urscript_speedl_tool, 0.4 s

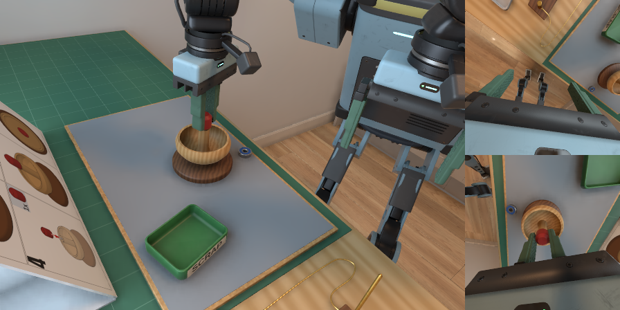R -21 314 486, -1 100 0, -53 -1 -85, 25. L 233 250 335, 0 100 0, -86 0 51, 110. Base. Camera 426, 6 63 78, 100 -9 0

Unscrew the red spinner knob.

speedl(in_tool([-0.002, -0.001, 0.005, 0.00, 0.00, -2.02]), a=5) # right
rq_move(255) # right
speedl(in_tool([0.000, 0.000, 0.000, 0.00, 0.00, 0.00]), a=5) # left
rq_move(0) # left
set_base([0.000, 0.000, 0.000])
